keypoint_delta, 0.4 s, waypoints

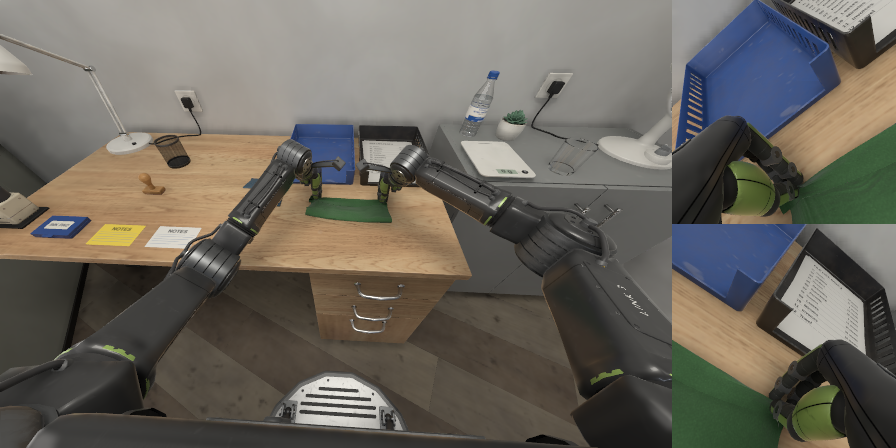R 148 477 537, -4 100 -1, 8 1 100, 0, tips 17 46 122, 23 56 126, 4 49 123, -10 43 56, -22 42 51. L -64 478 562, 4 100 -2, -9 -1 -100, 0, tips 14 -40 125, 25 -47 125, 6 -50 125, -10 -43 56, -22 -42 51. Base. Camera 1231, 0 74 67, 100 0 0

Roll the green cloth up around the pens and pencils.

R501501510500500502501500502t502523488i498484493m501491495r500499500l500500500 L502501510500500502500499502t505466483i493515493m499515491r500500500l501501501
